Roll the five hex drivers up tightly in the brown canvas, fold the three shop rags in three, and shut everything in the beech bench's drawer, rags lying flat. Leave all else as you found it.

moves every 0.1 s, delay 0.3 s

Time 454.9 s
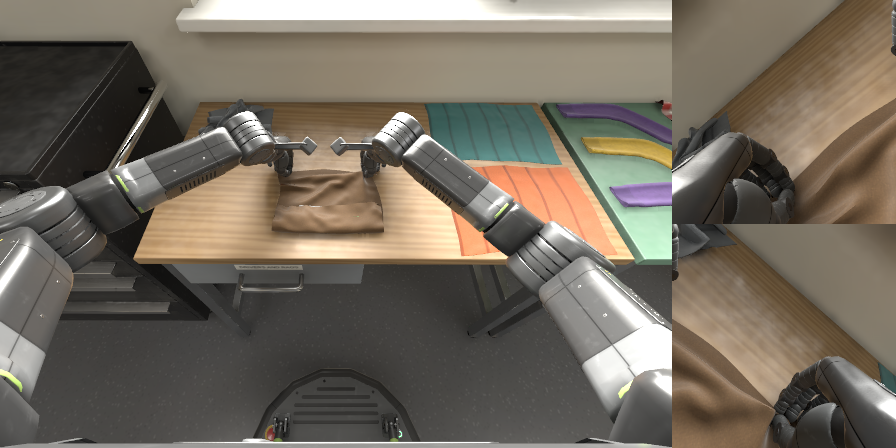C556 R521635377497600501491499600001t517546619i521560623m504563623r488564621l472565609e580595295 L471636377503600500491501400001t517454619i520441623m504436623r488436622l472434609e410579297 E500552

R502504496m500500501r500498500 L499505496t500497499i500501500m500500501r500504500l500504500
R502505496t500504499i500497500m500498501r500498500l500498500 L499504495t501488497i500505499m500503500
R502505496 L499504495t502478492i499511497m500506498
R502505495t501510496i500493498m500496499l500498500 L499504495t503477490i499512496m500506498
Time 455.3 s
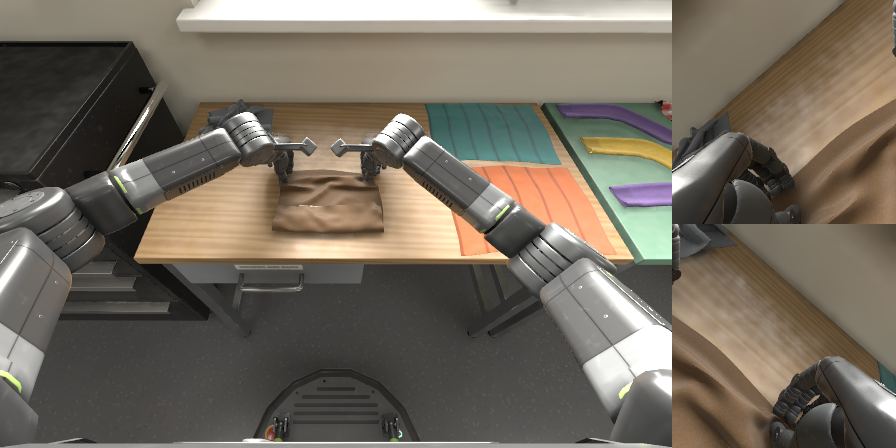C556 R521635376497600501491499600007t516539622i521560624m504562624r488559621l473561609e580596294 L471635376503600501491501400016t515466623i521436625m504434624r488437622l472435609e409580297 E500552

R502505495t501510496i500493498m500496499r500498500l500498500 Li500510497m500505499r500501500l500502500
R502505495t502515494i499490497m500495499 L499503496t502489495r500502500
R500499499500500500500t502515493i499489496 L500499499500500500500t499515507i500496502m500497503r500502500
Rt502516493i499488496m500495499r500499500l500499500 Li500499502m500500503l500502500
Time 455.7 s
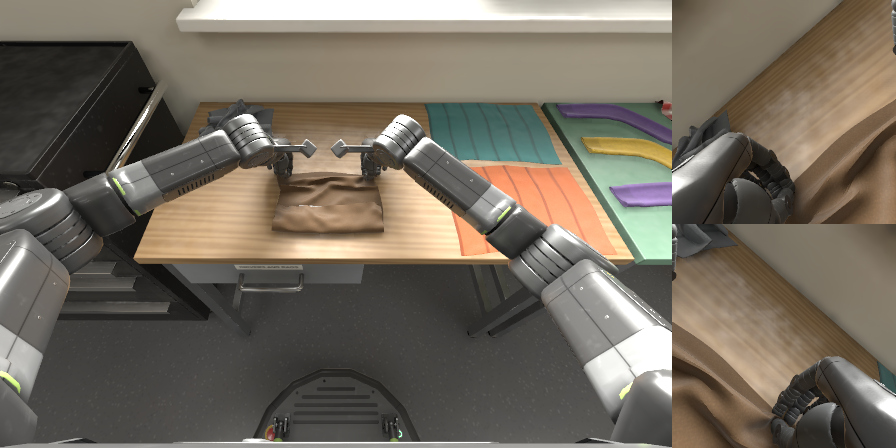C556 R521635375497600501491499600000t516543621i521558624m504558623r488557621l472559609e581596294 L471636375503600500491501400000t516449618i521442623m504441623r488439622l473437609e409580297 E500552

Rt502517492m501494498r500498500l500498500 Lt499513505i500500502r500501500
Ri500487496 Lt500494498i500502499m500501500r500503500l500504500
Ri500487495l500498500 Lt502479492i499509496m500504498r500504500l500504500
Rr500499500 Lt503472488i499513495m500506497
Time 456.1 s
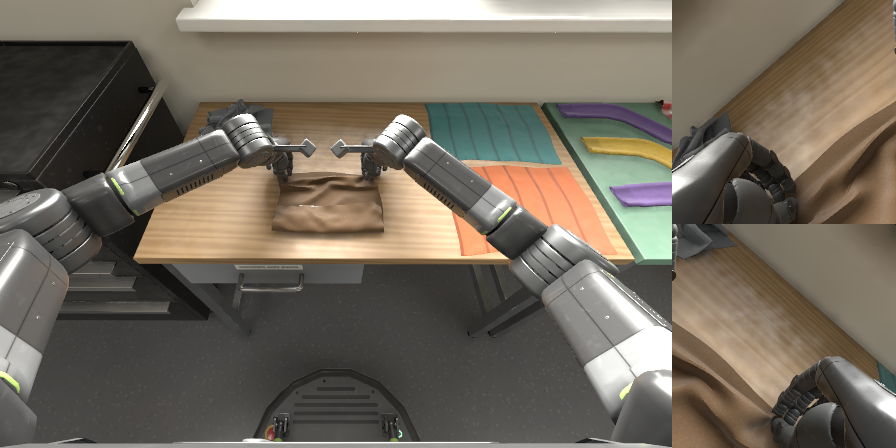C557 R521635375497600501491498600000t516544621i520558625m504557624r488555621l472557609e581596294 L471635375503600501491501400005t515462624i521441625m504442625r488441622l472439609e409580296 E500552

Rt501512495i499490496m500495498 Lt500510503i500498502m500498502r500498500l500497500
Rt500508497i499493497m500497499
Lt500507503i500499501m500499501r500503500l500503500
R501499500500500501500t502517493i499488496m500494498 L500499500t500499501i500504500m500504500r500505500
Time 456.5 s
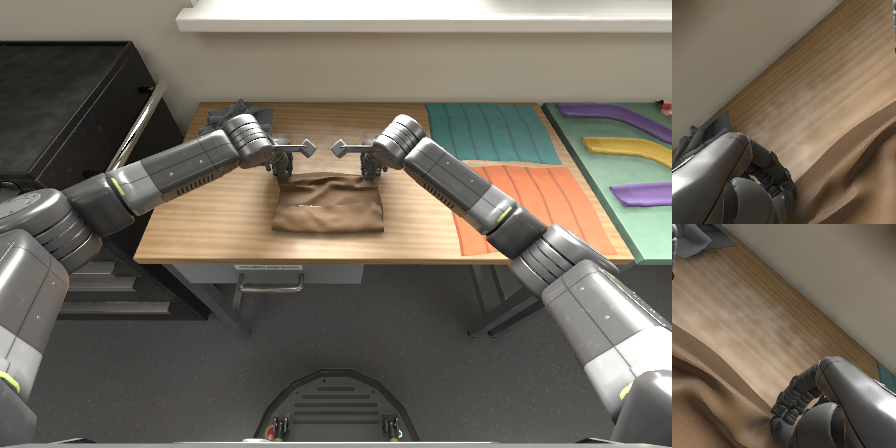C557 R521635375497600501491499600000t516543621i521558625m504557624r488554621l472555609e581596294 L471635375503600501491501400000t515452621i521444625m504445624r488444622l472442609e409580296 E500552

R501498500500500502500t502521490i499485494m500493497 L500498500r500505500l500505500
R501496499501500503500t503521489 L501495499t500496500i500505500m500504500r500505500l500505500
R500494498502500505500t503522489i499484494m500493497r500499500l500499500 L501492498t500500501i500499500m500497500r500496500l501500500
R501493499502501505500 L502492499t500510500i500492500m500491501r500493499l500492500
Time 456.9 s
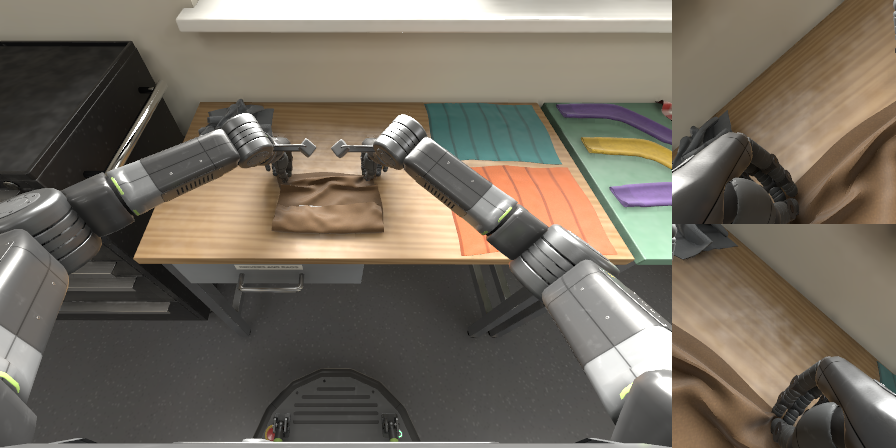C557 R521635375496600501491499600000t516544622i521558625m504557625r488553621l472555609e581596294 L471635375503600500491501400000t515459624i521445625m504446625r488447622l472445609e409579297 E500552

R501492499501501505500m501493497 L503494499500499499500t500514499i500488500m500488500r500488500l500486500
R501494499501500504500t503522489i499483493m501492497r500499500 L505496498t500512499i500489500m500490500r500492500l500490500
R500496499501500503500 L505497498r500492500l500492500
L506498498500499500500
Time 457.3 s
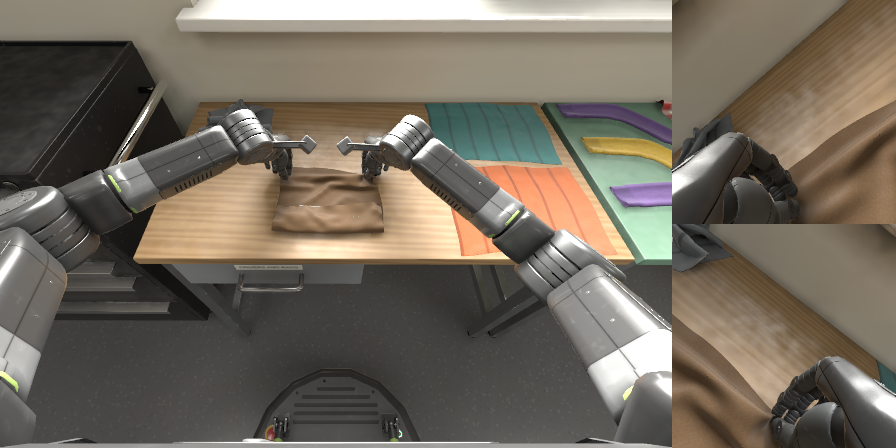C557 R521633375489599503492496600000t516544622i521558625m504556625r488553621l472554609e583597292 L471633375503600500491501400011t515466625i521440625m504439625r488441621l472439609e409579297 E500552

R500498499500500501500l500499500 L505497498500499499500
Rt503523489 L505498498499499499500
L505498498499499499500
Ri500482493 L505498498500499499500
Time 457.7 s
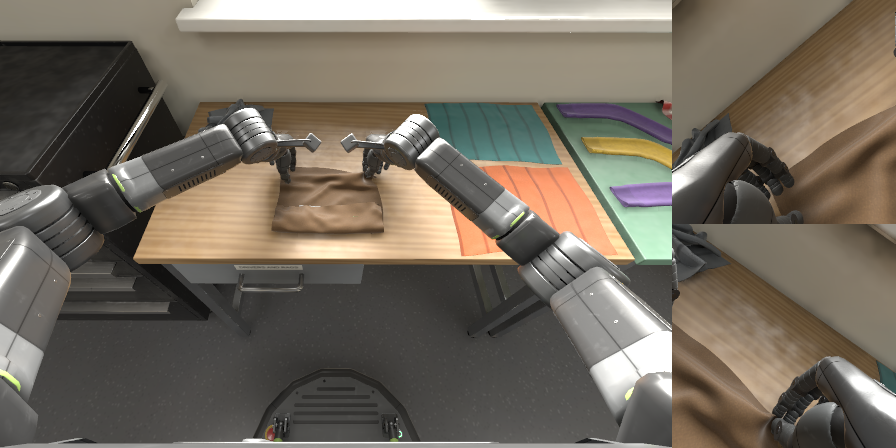C557 R521632375486599504492495600000t515544622i520558625m504556625r488552621l472554609e584597291 L473632374504600500493500400023t515472624i521434625m504434625r488434621l472431609e409579297 E500552

Rm500492496r500499500
L502499499
hold
Rl501499500
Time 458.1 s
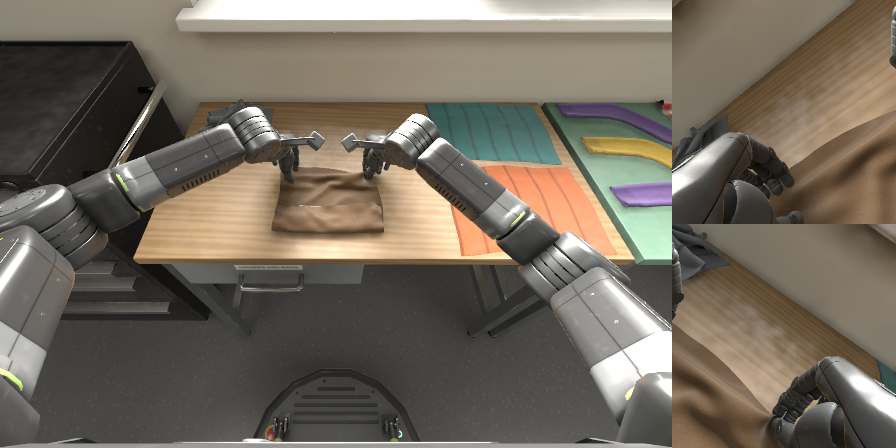C557 R521632375486599504492495600000t515544622i520559626m504556625r488552621l472553609e584597291 L475632374505600500494500400024t515473624i521434625m504434625r488433621l472431609e410579297 E500552

hold
Lt500503500i500498500m500497500r500497500l501498500
L499499500i500497500l501497500
L498499502
L497500504500500501500l500499500
L496500506
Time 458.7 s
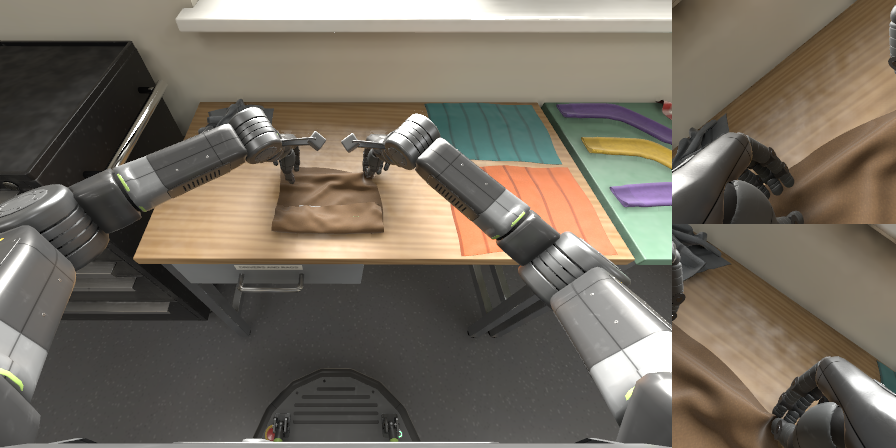C557 R521632375486599504492495600000t515544622i520559626m504556625r488551621l473552609e584597291 L475632374505600500494500400026t515474624i521433625m504432625r488432621l473430609e411579298 E500552

L496501506501501501500
L497502505501501501500
L498503502
L499504500
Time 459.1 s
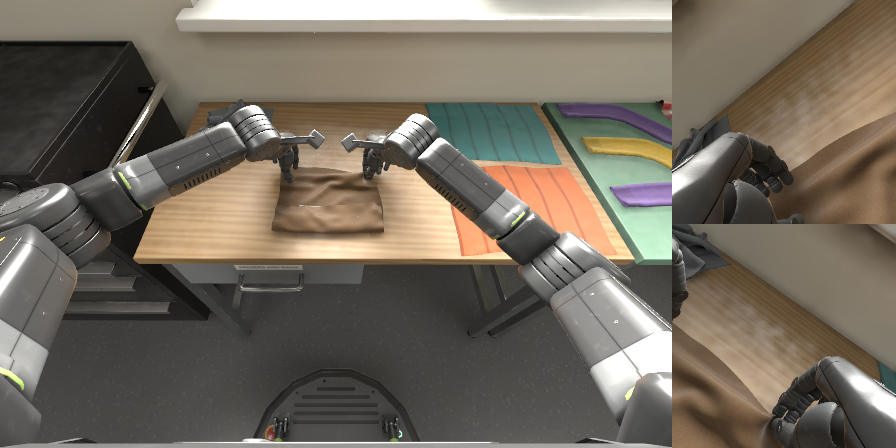C557 R521632375486599504492495600000t515544622i520559626m504556625r488551621l473552609e584597291 L474632376504600499494500400029t515475624i521431625m504431625r488430621l473428609e411579298 E500552

L500503499
L500502499
hold
L500500499
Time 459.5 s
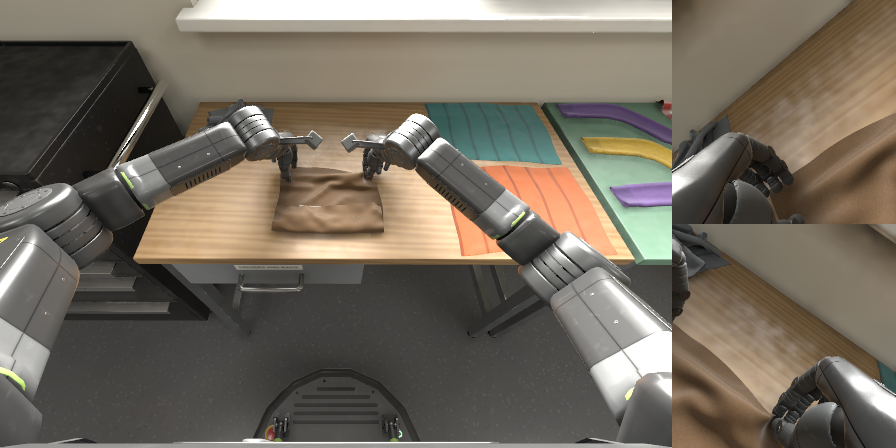C557 R521632375486599504492495600000t515544622i520559626m504556625r488551621l473552609e584597291 L473634377504600500493500400029t515475624i521431625m504431625r488430621l473428609e412579298 E500552

hold
hold
hold
L500500499
L500502499
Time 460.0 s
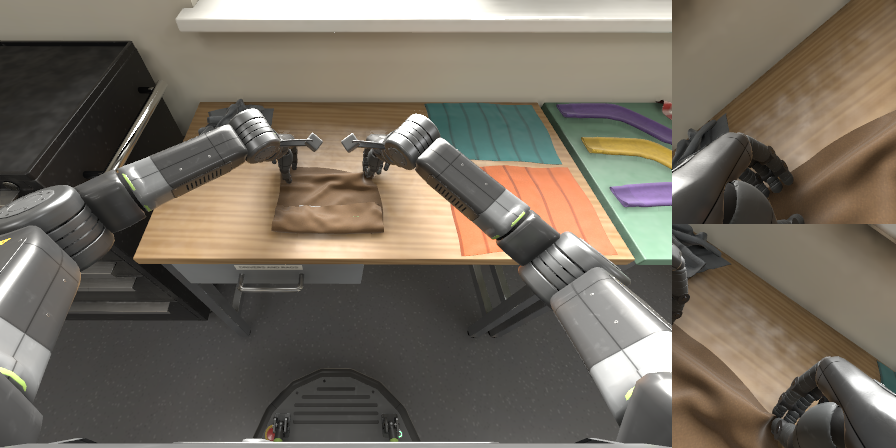C557 R521632375486599504492495600000t515544622i520559626m504556625r488551621l473552609e584597291 L473635377504600500493500400029t515475624i521431625m504431625r488430621l473428609e412580298 E500552

L500503499
L500503499
L500504499
hold
hold
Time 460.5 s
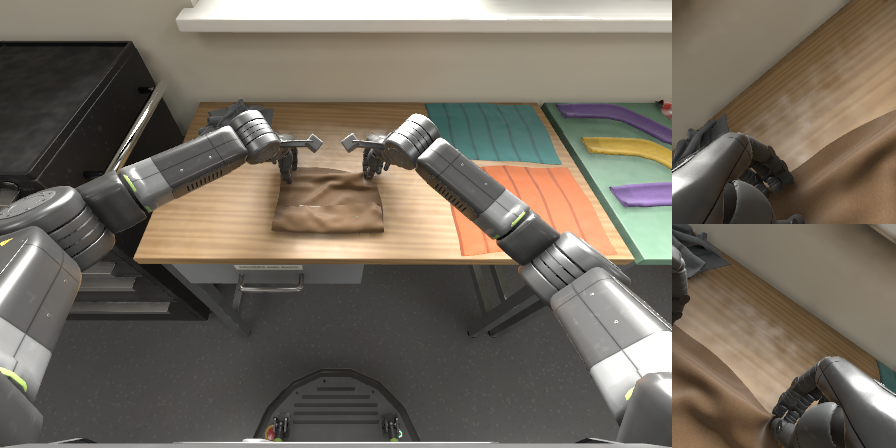C556 R521632375486599504492495600000t515544622i520559626m504556625r488551621l473552609e584597291 L473635378504600501493501400029t515476624i521431625m504431625r488430621l473428609e412580298 E500552

L500504498r500503500l500503500
L500504497t501491498i500504499m500501500r500506500l500506500
R500499500 Lt502480495i500510498m500504499l500505500
L500504496500500500500t503471490i499515496m500507498
Lt502477491i499513496m500507498r500502500l500502500
L499502496500500500500t501487495i500509497m500506499r500503500l500503500
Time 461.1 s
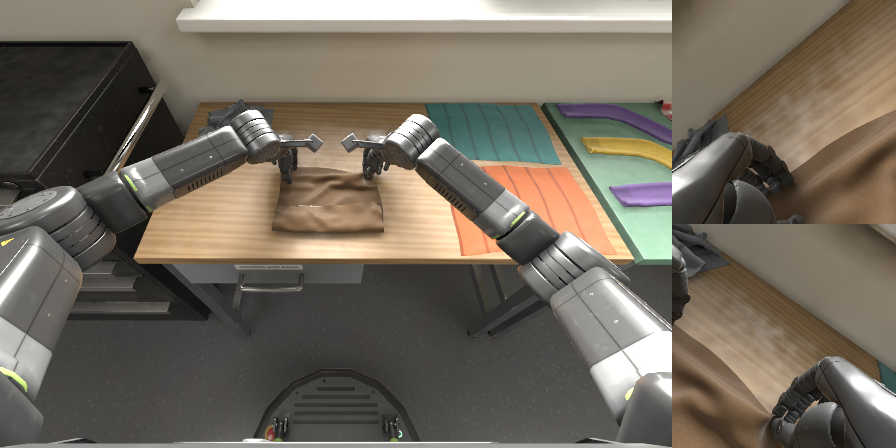C556 R521632375486599504492495600000t515544622i520559626m504556625r488551621l473552609e584597292 L473635378504600501493501400023t515471623i521433625m504432624r488434621l473433609e412580298 E500552

L499502496i500509497m500504500r500504500l500504500
Lt502491497i500510497m500504500r500504500l500504500
L500502497500500501500t502492497i499510497m500504500r500504500l500504500
Lt502491497i499511497m500504500r500504500l500504500
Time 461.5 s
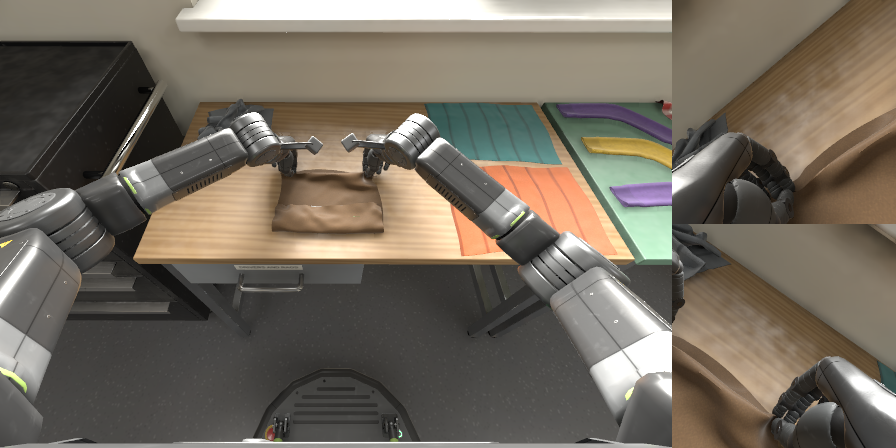C557 R521632375486599504492495600000t515544622i520559626m504556625r488551621l473552609e584597291 L473636377504600501493502400000t516451617i521441623m504441622r488438621l472436609e411581297 E500552

L500503496500500500500t502491496i499512496m500504499
L499503496500500500500t502490495i499513496m500504499r500503500l500503500
L499503496t502489495i499514495m500504499
L499503496m500504499r500502500l500502500
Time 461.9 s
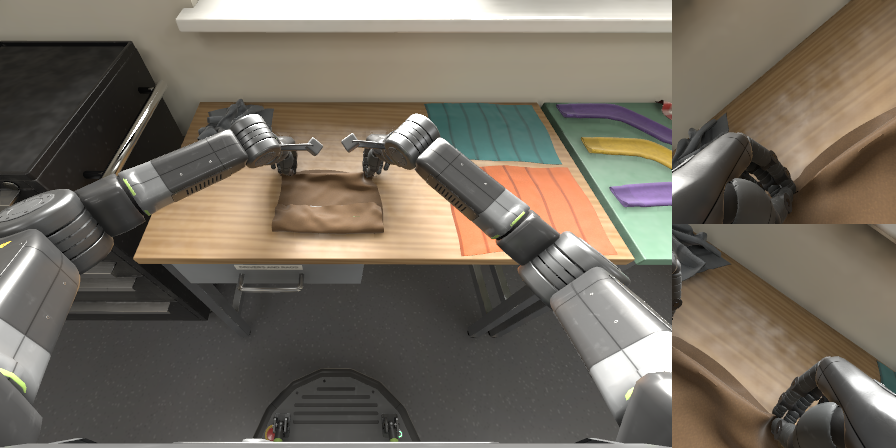C557 R521632375486599504492495600000t515544622i520559626m504556625r488551621l473552609e584597291 L473635377503600502493502400000t516449618i521443624m504444623r488443621l472441609e411581297 E500552

L499504496500500500500t503488494i500515495m500504499r500502500l500502500
L499504496t503487493i500515494m500505498r500502500
Li499515494l500502500
Lt503486493i498515494r500501500
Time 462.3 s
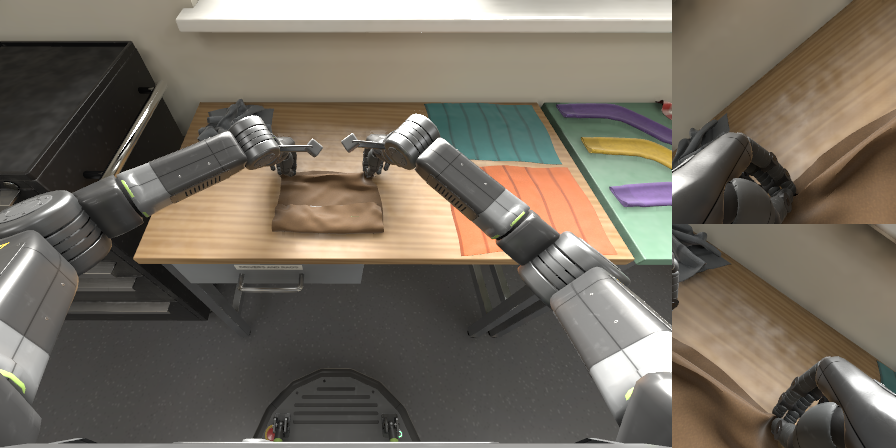C557 R521632375486599504492495600000t515544622i520559626m504556625r488551621l473552609e584597291 L473635376504600503493503400000t515449618i520443624m504446623r488446621l472444609e410581297 E500552

Lr500501500
hold
Li499516494m501505499r500501500
hold
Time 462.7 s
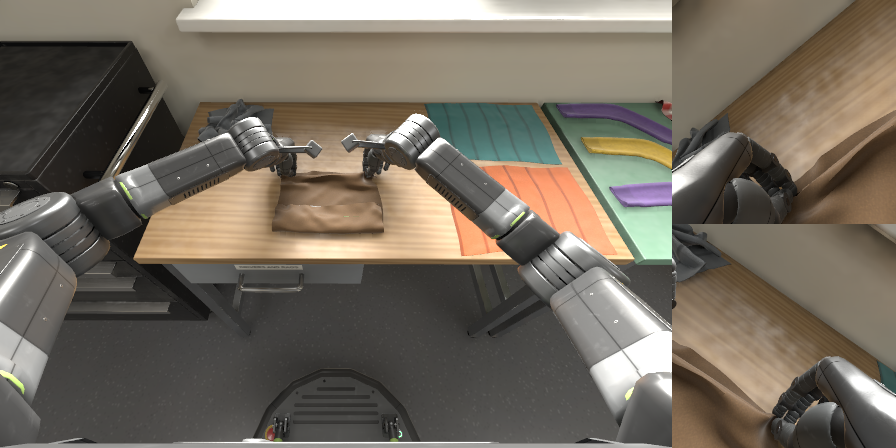C556 R521632375486599504492495600000t515544622i520559626m504556625r488551621l473552609e584597292 L473635376504600503493504400000t515449619i521444625m503446623r488448621l472446609e410581297 E500552

Lt503485492m501505498r500501500l501501500
Li499516493m501505498r500501500
R500498499 L499503497t503484492
R500494498501501500500 L498493495501499499500m500505498l500501500
R500488497503501500500 L497482493502499496500
R500485494503501500500 L498477493503499496500
R501484492503501500500 L500480492503500499500r500501500
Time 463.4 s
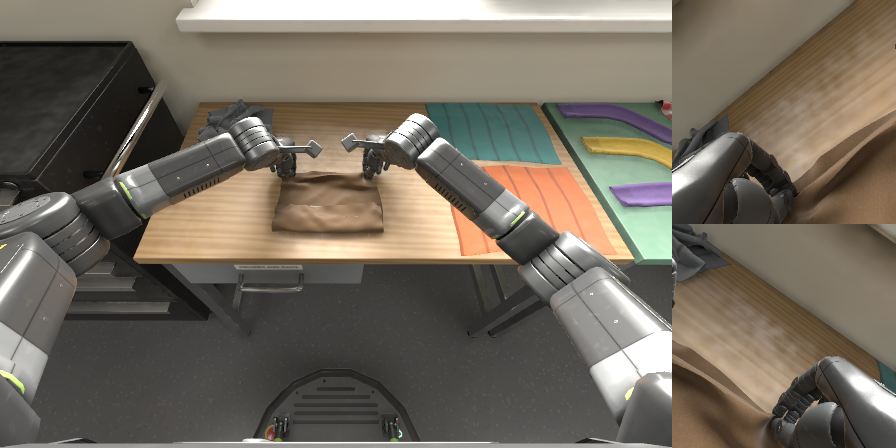C557 R521631375486599504492495600000t515544622i520559626m504556625r488551621l473552609e584597291 L473635375505600504493504400000t515450619i519445625m504447624r488450621l473447609e409581296 E500552

R501484491503500500500 L500482491504500500500i501517493
R500483489503500501500 L500482489504500500500
R500483487503500501500 L500483487503500500500t504484492m501506498
R501484486504500500500 L500484486503500500500t504485492l500501500
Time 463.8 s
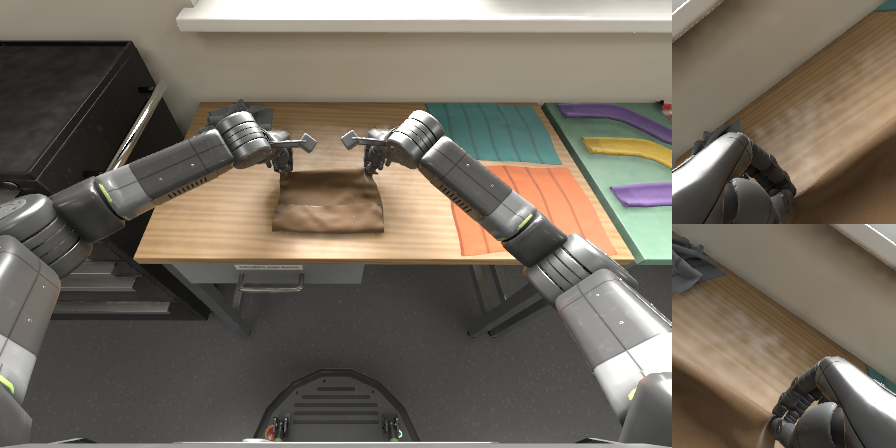C557 R521625372486599509493490599000t515544622i520559626m504556625r488551621l473552609e587597290 L473626372508599509494509401000t515450619i521445625m504447624r488450622l472448610e405580294 E500552

R501485484504500500500 L500485485504500500500r500501500e490494495
R500487483503500500500 L500487484503500500500i495513494m500506497
R500492489502500500500 L500491489502500500500r500498500l500499500
L500497495t503485492r500498500l500498500
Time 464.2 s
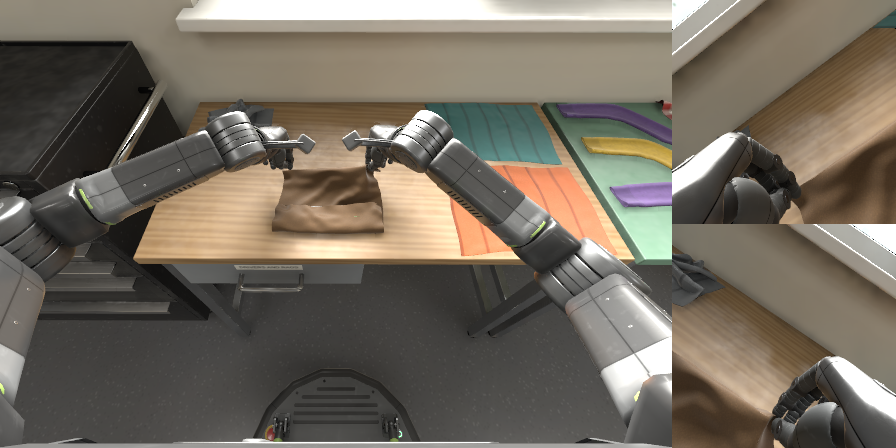C557 R521618367485598514493484599000t515544622i520559626m504556625r488551621l473552609e590597288 L473620367508599514495515401000t515447619i525449624m505448624r488451622l472449610e401578292 E500552

R500499500
Lt504486493
R500499499 Lt502495497i499510497m501503499
L500498499t502500499i500506498m500501500
